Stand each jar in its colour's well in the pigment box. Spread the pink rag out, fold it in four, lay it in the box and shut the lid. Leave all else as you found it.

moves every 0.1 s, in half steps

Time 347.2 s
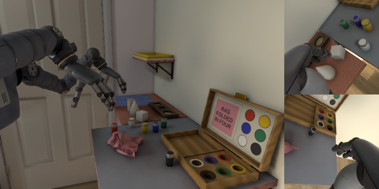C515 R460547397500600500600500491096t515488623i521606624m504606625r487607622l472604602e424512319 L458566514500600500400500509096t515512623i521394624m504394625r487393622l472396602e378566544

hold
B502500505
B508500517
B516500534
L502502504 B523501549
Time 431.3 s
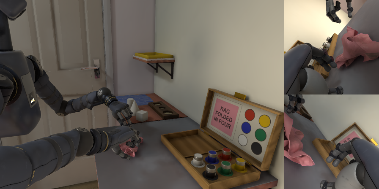C515 R488590405546584531549448570037t515521624i524572625m506573625r490540566l478539559e437539297 L478596464547585474462545581038t515480625i523427625m506426625r490460566l479461560e381595527

R500488524497512514500 L470482479516508525500
R498486528497514516500 L468482477516508525500
R497488530496514518500 L470484473518508528500
R499492532498514520500 L473486469518510528500
R499496532498516520500e553504541 L479490466518510528500
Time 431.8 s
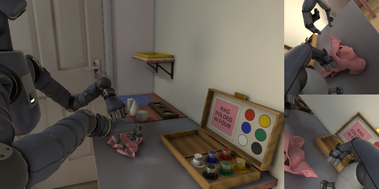C515 R488588412534591523565459564037t515521624i524572625m506573625r490540566l478539559e448542304 L469592457522597487461521590038t515480625i523427625m506426625r490460566l479461560e395589529

R499496530496516518500 L483496462518508528500
R500498526497512514500 L487500461516508527500
R498500522499510512500 L491502461514508523500
R499500516499508510500 L495502469511506517500
R499498510 L498502482507502511500
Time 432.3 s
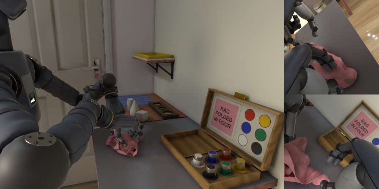C515 R487588418525595519576469557037t515521624i524572625m506573625r490540566l478539559e459543313 L466592449501600499464501593038t515480625i523427625m506426625r490460566l479461560e411585522

R500498504500502502500 L499502492
hold
hold
L500500500500502500500
hold
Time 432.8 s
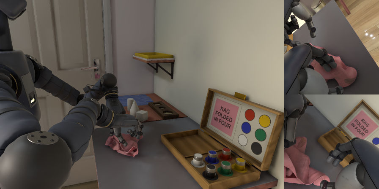C515 R487587418525595518576469557037t515521624i524572625m506573625r490540566l478539559e459543314 L465593448500600500465500594038t515480625i523427625m506426625r490460566l479461560e413584521

hold
R500502500498494502500 L498508502t500498500i500502500m500503500
R504506500496490504500 L498518502t500494499m500501500r500500499
R508510501492482505500 L496530502t500498500m500502500r500499500
R510512501489474509500 L496536504t500494499i500502500m500502500r500500499
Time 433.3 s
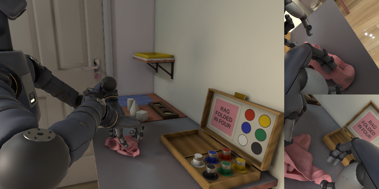C515 R488589418519597516571475566037t515521624i524572625m506573625r490540566l478539559e459541313 L465598449500600500465500594032t515476624i523429625m506428625r490460566l479461560e411586521

R514514501489470511500 L498534504t500501500i501500500m500501500r499500500
R514518501489472511500 L500530500
R510526501491478509500 L500526500i500499500
R506534501495484506500 L500520500
R504534500498492504500 L500512500500498500500
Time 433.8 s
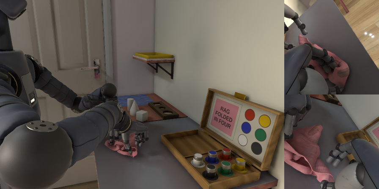C515 R490595418509599512557485581037t515521624i524572625m506573625r490540566l478539559e460538314 L465604449500600500465500594032t515477624i524429625m506429625r490460566l479461560e407588521

R500530498 Lr501500500
R500518500 L500504502m500499501
R500506500
hold
Rt500505500i500497500m500496500 Lt500497500i500503500m500502501
Ri500496500 Lt500496500i500504500m500504501
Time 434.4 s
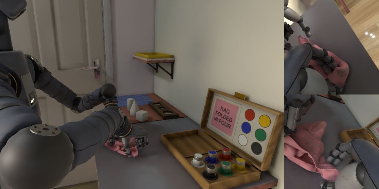C515 R490600418508599511557486581035t515522625i524572625m506572625r490540566l478539559e460540315 L465604449500600500464500593031t515476624i524430625m506430625r491460566l479461560e406589522

Rt500505500i500496500m500496500 Lt500496500
Rt500505500i500496500m500496500 Lt500496500i500504500m500504500
Rt500504500i500496500m500496500 Li500504500m500505500
Rt500504500i500496500m500496500 Lt499497500i500504500
Rt500504500i500496500m500496500 Lt499497500i500504500m500504500
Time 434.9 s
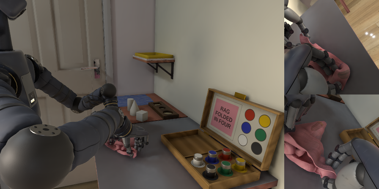C515 R490600418508599511557486581022t515529625i524566625m506566625r490540566l478539559e460540315 L465604449500600500464501593020t516471624i524436625m506436625r491460566l479461560e406589521

Rt500504500i500496500m500496500 Lt500497500i500504500m500504500
Rt500505500i500496500m500496500 Lt500496500i500504500
Rt500505500i500495500m500496500 Lt500496500i500504500m500504501
Rt500505500i500495500m500496500 Lt500496500i500504500
Rt499505500i500495500m500496500 Lt500496500i500504500m500504500
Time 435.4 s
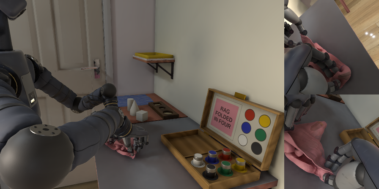C515 R490600418508599511557486581008t516536625i524559625m506559625r490540566l478539559e460540315 L465604449500600500464500593009t515466624i524442625m506442625r491460566l479461560e406589521

Rt499505500i500495500m500496500 Lt500496500i500504500m500504500
Rt500505500i500495500m501496500 Lt500496500i500505500m500504500
Rt500506500i500495500m501495500 Lt500495500i500505500m500504500
Rt500506500i500494500m500495500 Lt500494500i500506500m500504500
Ri500493499m500494500 Lt500494499i500506499m500505500
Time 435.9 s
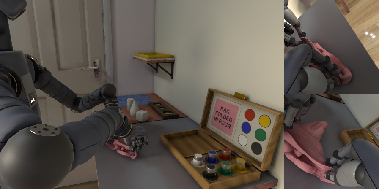C515 R490600418508599511557486581000t515541626i525553626m507554626r490540566l478539559e460540315 L465604449500600500464500593000t515462625i524448626m506446625r491460566l479461560e407589521

Rt500504499m499493499 Lt500492499m500505500
Rt501510498i498496499m499496498 Lt500495499i499505498m500503500
Rt502517495i497494498m499493496r500500498l500500499 Lt501490497i498505498m500503498l500500499
Rt503524492i497491497m499490494r500500497l501500497 Lt501483494i497508497m499506496r500500497l500500497
Rt503525491i497489496m499488494 Lt502478491i496510496m499509495l501500497
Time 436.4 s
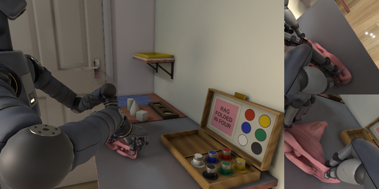C515 R490600418508599511557486581000t514541626i525551626m506553627r491540565l479539558e460540315 L465604449500600500464500593000t515461625i525450626m506448625r491460565l479461558e407589521

R500498500r500500497l501501497 L500502502r500500497
R498490500r499500497l501501497 L499490506t502479492r500500497l501499498
R496478500e500484498 L499474510l501500498
R492460497r500500497l500500498e497476492 L499450514r499500497l500500498
R490448497l500500498e495478492 L498432518r499500497l500500498
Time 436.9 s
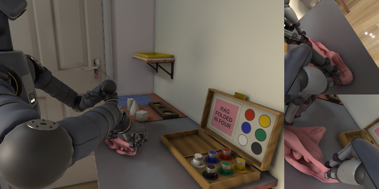C515 R489595418508599511557486581000t514542626i525549625m506554627r490540561l479540554e460537314 L465598451500600500464500593000t514460625i524450626m506449625r491460561l479461555e409586523

R490456497r500501497l500500498e495482492 L499440516l500500498
R494470497r500501497l500501498e497484494 L499460510r500499498l500499498
R496486500 L499480506r500499498l500499498
Rr500501498
Rl500501499 Lr500499499l500499499
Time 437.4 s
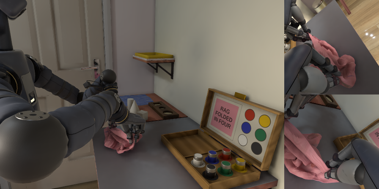C515 R488588418508599511557486581000t514542626i525549625m506554627r490542556l478541551e459534313 L464589453500600500464500593000t514460625i524450626m506449625r490459557l478459552e412582524

Rr499501499
R500498500r499501499 L500498500r500498499l500499499
R494490501500502500500 L496490502
R485476507498506500500 L491476507500498500500e502498502
R473452512498512502500r500501500 L484454517500494500500
R462432517496518504500 L478434522500492500500
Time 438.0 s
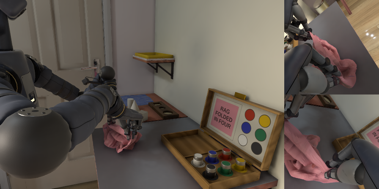C515 R485582419508599510561487578000t514542626i525549625m506554627r490543556l478542551e460532314 L463583455500600500462500593000t514460625i524450626m506449625r490457556l478458551e412581525

R454422522493520505500 L474420526500490500500
R452418522493520507500 L473416528500490500500
R452422520495520506500e532444551 L473418528500490502500e515442535
R456426520495520506500e527438555 L474422524500490502500e511436539
R460434519495518506500 L476430522500492500500e507440535
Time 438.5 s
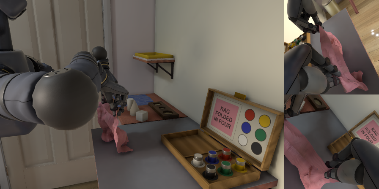C515 R472561424504600504576494565000t514542626i525549625m506554627r490543556l478542551e469519326 L456561462500600500454500589000t514460625i524450626m506449625r490457556l478458551e416567533

R462440517496516504500 L480438522500494500500e501438534
R465442515496514504500 L480440520500492502500e499444530
R467444515496514504500 L480442518500492502500e505454516
R473456512496512504500 L485456515e501464514
R483470509498508504500 L489472511500498500500e492470517
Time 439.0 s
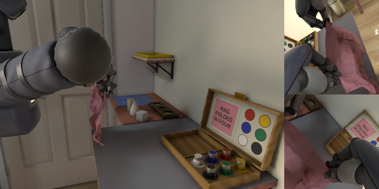C515 R463545428501600500584499554000t514542626i525549625m506554627r490543556l478542551e472505339 L450545468500600500448500586000t514460625i524450626m506449625r490457556l478458551e417553540

R492486503 L495486506500498500500
R498496500
hold
hold
hold
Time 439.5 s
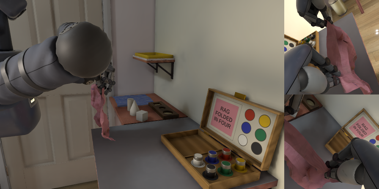C515 R462544428500600500585500553000t514542626i525549625m506554627r490543556l478542551e472503341 L450544468500600500448500585000t514460625i524450626m506449625r490457556l478458551e416551541

hold
hold
R500500500
hold
hold
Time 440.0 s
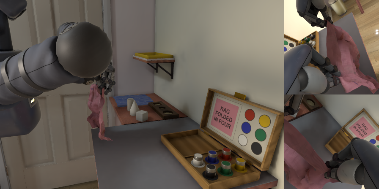C515 R462544428500600500585500553000t514542626i525549625m506554627r490543556l478542551e472504341 L450544468500600500448500585000t514460625i524450626m506449625r490457556l478458551e416551541

hold
hold
hold
hold
hold
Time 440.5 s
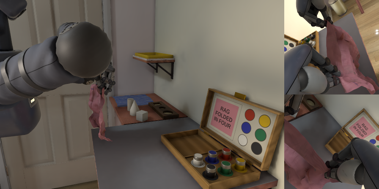C515 R462544429500600500585500553000t514542626i525549625m506554627r490543556l478542551e472504341 L450544468500600500448500585000t514460625i524450626m506449625r490457556l478458551e416551541

hold
hold
hold
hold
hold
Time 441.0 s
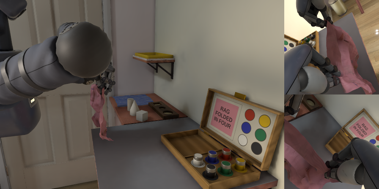C515 R462544429500600500585500553000t514542626i525549625m506554627r490543556l478542551e472504341 L450544468500600500448500585000t514460625i524450626m506449625r490457556l478458551e416551541

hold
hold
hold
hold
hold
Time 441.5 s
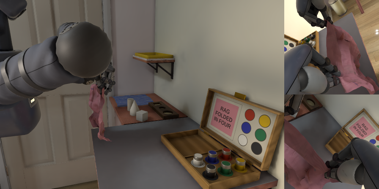C515 R462544429500600500585500553000t514542626i525549625m506554627r490543556l478542551e472504341 L450544468500600500448500585000t514460625i524450626m506449625r490457556l478458551e416551541

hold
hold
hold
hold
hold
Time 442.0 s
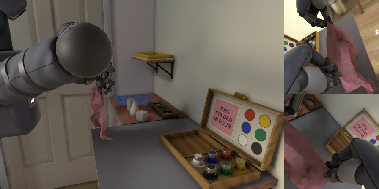C515 R462544429500600500585500553000t514542626i525549625m506554627r490543556l478542551e472504341 L450544468500600500448500585000t514460625i524450626m506449625r490457556l478458551e416551541

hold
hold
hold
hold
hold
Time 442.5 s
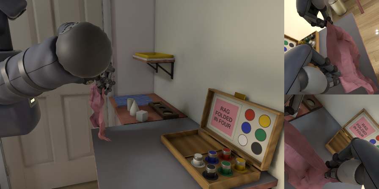C515 R462544429500600500585500553000t514542626i525549625m506554627r490543556l478542551e472504341 L450544468500600500448500585000t514460625i524450626m506449625r490457556l478458551e416551541

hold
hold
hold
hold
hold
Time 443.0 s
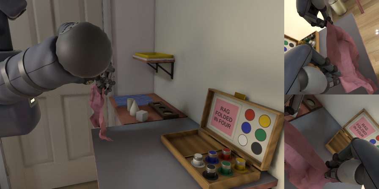C515 R462544429500600500585500553000t514542626i525549625m506554627r490543556l478542551e472504341 L450544468500600500448500585000t514460625i524450626m506449625r490457556l478458551e416551541

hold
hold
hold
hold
R498514498500500498500 L498514502
R500528496 L500528504
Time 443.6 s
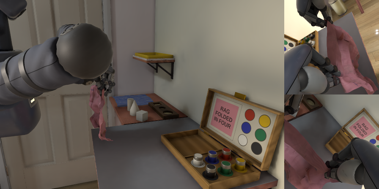C515 R462546428501600500585499553000t514542626i525549625m506554627r490543556l478542551e472504341 L449546468500600500448500585000t514460625i524450626m506449625r490457556l478458551e416552541

R516538501502500496500 L513538507
R533544509 L531544513
R543544512502500496500 L545544514
R549544514505500494500 L549544516
R553546515 L553546517
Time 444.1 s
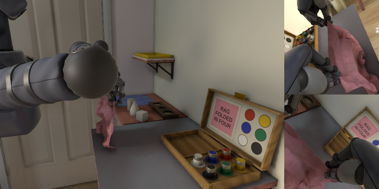C515 R472558431504600502585495553000t514542626i525549625m506554627r490543556l478542551e475513340 L460558472499600500448500585000t514460625i524450626m506449625r490457556l478458551e412559541

R555548515503500494500e506534497 L557548517
R559548517505500494500e504532496 L561548519
R561550519505500494500e506536501 L561550519
R559552517505500494500e504534504 L559552519
R557554517505500494500 L555554519
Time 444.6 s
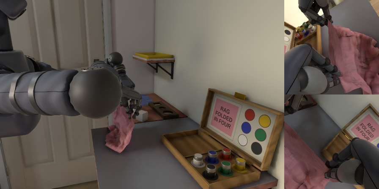C515 R488572436509599505584490553000t514542626i525549625m506554627r490543556l478542551e476522340 L476572477499600500448500585000t514460625i524450626m506449625r490457556l478458551e412565538

R555554517505500494500 L555554517
R555554517505500494500 L555554517
R553556515503500494500 L551556517
R551558515503500494500 L549558516
R547560514505502494500e503534510 L547558514
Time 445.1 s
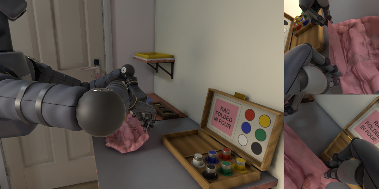C515 R503588440513599508584485553000t514542626i525549625m506554627r490543556l478542551e478533342 L491588481499600500448500585000t514460625i524450626m506449625r490457556l478458551e415569534

R543560514505502494500e503532514 L545558514
R537556511505500494500e501534512 L537556511
R531552509505500494500e501530512 L529554511
R523544508e499528508 L521542508
R516532505502500496500e499522508 L516530505
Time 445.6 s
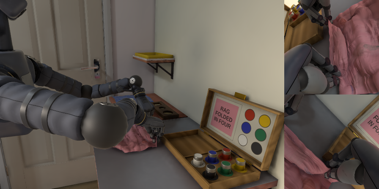C515 R512602443517598510583480552000t514542626i525549625m506554627r490543556l478542551e478541346 L499601484500600500448500585000t514460625i524450626m506449625r490457556l478458551e417572529

R508516503 L508516503
hold
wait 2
R498500498i496492497
R494498497t502515495i497497499m500494496r500499502l500499501
R494496497t502499498i500507500m500504497r500499503l501498505
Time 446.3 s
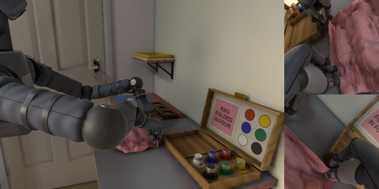C515 R512603443518598511583479552000t514542626i524549625m506554627r490543556l478542551e478542346 L500603484500600500448500585000t514460625i524450626m506449625r490457556l478458551e417573528

R494496497t501488499i501514500m500511498r500498508l501498507
R494496497t501485498i500516500m500511499r500499505l501499506
R494496499t500486500i499512500m500509501
R496496500t500494500i499505500m500503501r500500502l500500502
R496494500t500497500i499502499m500502500
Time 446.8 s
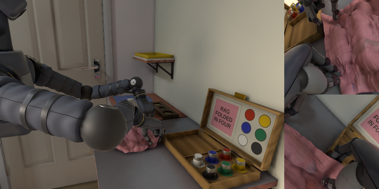C515 R510602443518598511583479552023t515528624i524566626m506566625r490541563l479539558e478542345 L500603484500600500448500585000t514460625i524450626m506449625r490457556l478458551e417573528

R498484500t500498500i500502500m500502500r500500502
R496470500t500497500i500503500m500503500
R480456494498492504500t500493500i500506500m500507500r500499501
R461450491495484506500r500499501
R439468483491476507500m500504500e492466471
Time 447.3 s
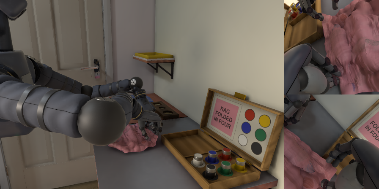C515 R506593441515598510580481557035t515522624i524572625m506572625r490540566l479539559e477537342 L500603484500600500448500585000t514460625i524450626m506449625r490457556l478458551e417573528

R422490479489470509500e491474471
R414502476489468511500e489482469
R414504476489468511500e488482473 Le500498502
R418504479491468511500e492482479
R424504479491472511500
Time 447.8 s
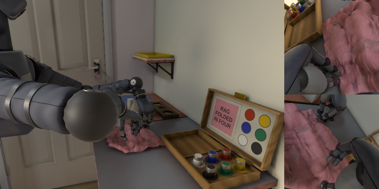C515 R483592435504600504561494579038t515520624i524573625m506573625r490540566l479539559e474531335 L500603484500600500448500585000t514460625i524450626m506449625r490457556l478458551e417573529

R443502485493478507500
R467500491496486504500 L500500500
R484500497498494504500
hold
hold
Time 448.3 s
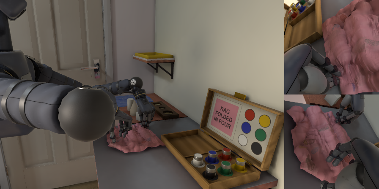C515 R474593433500600500552500586038t515520624i524573625m506573625r490540566l479539559e473530333 L500603484500600500448500585000t514460625i524450626m506449625r490457556l478458551e417573529

hold
R498512500502502496500t500504500i500497500m500496500 Lm499508496
R496528498507504495500t500503500i500499500m500498500 Lt502480492m499507496
R494542495508504495500t501508499i500497500m500496499r500500498l500500499 Lt502481493
R494546495510504495500t500501500i500500501m500499500r500500501l500500501
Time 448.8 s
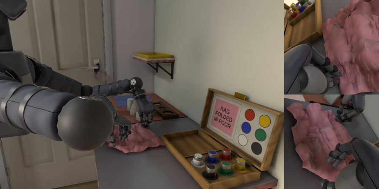C515 R473598433503600504554495584032t515524624i524571625m506571625r490540565l478539559e473535331 L500603484500600500448500585000t514460625i524450626m505449625r490457556l478458551e417573529

R496540498t500505499i500497500m500497499r500500499l501500500
R498530500502502498500t500498501i500499500m500500501r500500501l501500501 Lm500507497
R498516500 Li498509497
Lt502482494
Rt500503501i500495500m500495500
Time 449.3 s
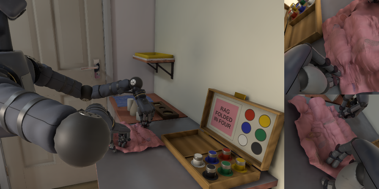C515 R473604433505600507555491583028t515527624i524569625m506570626r490540566l479539560e472541331 L500603484500600500448500585000t514460625i525450626m506449625r490457556l478458551e417573529

hold
Rt500503500i500495500m500494499
Rt500505500i500495500m500494500
R502506500t500505500i500495500m500495500
Ri500495500m500495500
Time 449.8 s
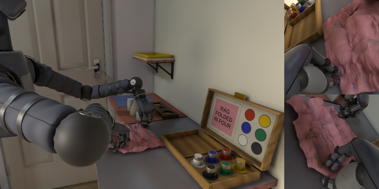C515 R472604432505600507555492583017t515530625i524562626m506561626r490540566l479539560e472541330 L500603484500600500448500585000t514460625i525450626m506449625r490457556l478458551e417573529

Rt500507500i500495500m500494500
Rt500507500i500495500m500495500
Rt500507500i500494500m500495500
Rt500508499i500494500m500494500
Rt500509499i500494500m500494500
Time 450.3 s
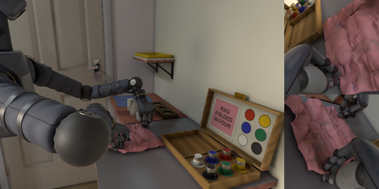C515 R473604432505600507555491583003t515536625i524554626m506554626r490540566l479539560e472541331 L500603484500600500448500585000t514460625i525450626m506449625r490457556l478458551e417573529

Rt500509499i500493499m500494499
Rt500508499m500494499
Rt501506498i499497499m500497498
Rt501511496i498494498m499494497r500500499l500500499
Rt502517494i497492497m499491496r500500497l500500497
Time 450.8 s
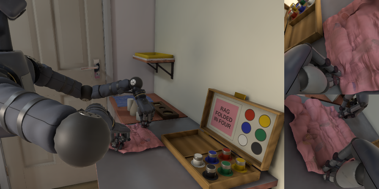C515 R473604433505600507555491583000t514538626i525550626m506551626r490540566l479539559e472541331 L500603484500600500448500585000t514460625i525450626m506449625r490457556l478458551e417573529

Rt502520493i497491496m499490495
Rr500500497l501500497
R500504500498500502500r500500497l501501498 L500498500500500498500
R502500500494500503500l501501498e507486513 L498496500503500492500
R502494502485498509500i497491497r500500497l500500498e516468523 L498492500505500484500
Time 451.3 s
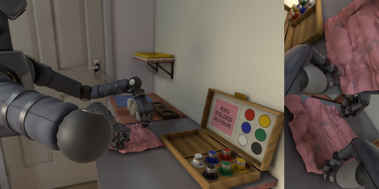C515 R473604433504600505555493583000t515539626i525550625m507551626r490540561l479540555e472539332 L500602484503600501448501585000t514460625i525450626m506449625r490457556l478458551e416573529

R502486502479498514500l500500498 L496488500508500477500
R502480504473498516500r500501497l500500498 L494484497509500471500
R502476504470498517500l500501498 L494482495509500467500
R500476504470498519500r500501498l500501498 L492482497509500467500
R500476502468498519500 L492482497511500467500
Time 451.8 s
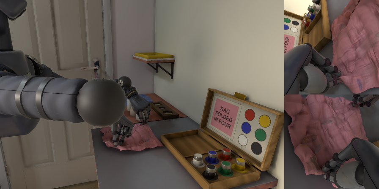C515 R473598432486597478551526582000t514539626i525549625m507551626r490541557l479541552e478528343 L499597484533594510449509586000t514460625i525450626m506449625r490457556l478458551e407576534

R502478502468498517500r499501499l500501499 L494482495511500467500t502482493
R500480502472498518500 L496484496509500467500
R498484502477498516500r500501499e506476543 L496488498508500473500
R500488502483500511500r500501499e505484533 L496492498506500482500
R500492500492500505500e503494516 L498494498503500490500
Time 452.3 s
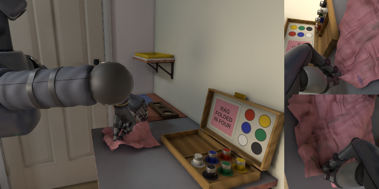C515 R472593432474587458545549574000t514539626i525549625m507551626r490542556l478542551e481521355 L499593483554582516452515586000t515460625i525450626m506449625r490457556l478458551e399579536

Rr500501499
hold
R500500500500500500500
hold
hold
R500500500 L500500500502500504500
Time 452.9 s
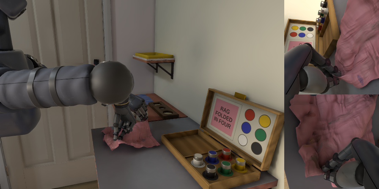C515 R472593432474587457545550574000t514539626i525549625m507551626r490543556l478542551e481521356 L499593483555582516452515586000t515460625i525450626m506449625r490457556l478458551e399579536

R502502500 L502500498503500510500
R502502502498500500500 L502500496506500519500
R503502506 L502500496508502525500
R505500508498500502500 L505500494509502529500
R503502508 L505500494511500531500
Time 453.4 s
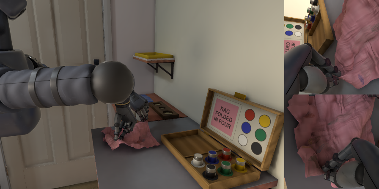C515 R473593433474586456545551573000t514539626i525549625m507551626r490543556l478542551e481521358 L499594482539590521451500587000t515460625i525450626m506449625r490457556l478458551e408575534

R505502510498500502500 L505500494511500533500
R507502511496500502500 L505500494511502533500
R505502510496500502500 L505500494511502533500
R505502510498500502500 L505502494511500533500
R505502510498500502500 L505502492511500531500
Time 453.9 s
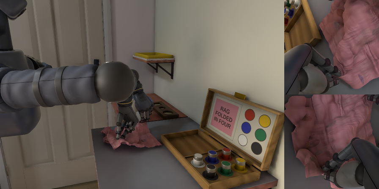C515 R474594436472584454543554572000t514539626i525549625m507551626r490543556l478542551e482522362 L500594482510594532456476586000t514460625i525450626m506449625r490457556l478458551e423567527

R505502508498500502500 L505502492509502531500
R503500508 L505502494509502531500
R503500506498500500500 L504502496510500527500
R504500504 L502500496506500521500
L500500498505500512500
